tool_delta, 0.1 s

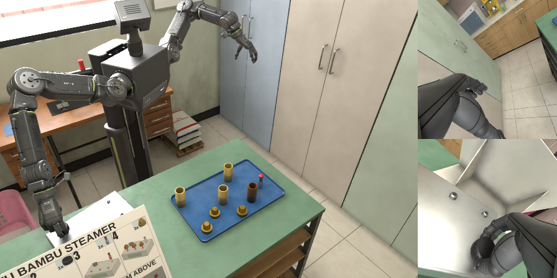R -494 834 597, -1 100 0, 46 1 -89, 31, tips 12 16 104, 22 58 105, 6 60 105, -8 34 52, -18 33 47. L 171 634 1458, 0 100 0, -89 0 45, 81, tips 13 10 103, 18 -89 104, 3 -90 105, -11 -90 102, -24 -88 86. Base. Camera 929, -1 62 79, 100 2 0

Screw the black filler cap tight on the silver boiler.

R501499499499501507485t504532489i496481493m499480492r500500498l501500499 L500500500500500500500 B500500500
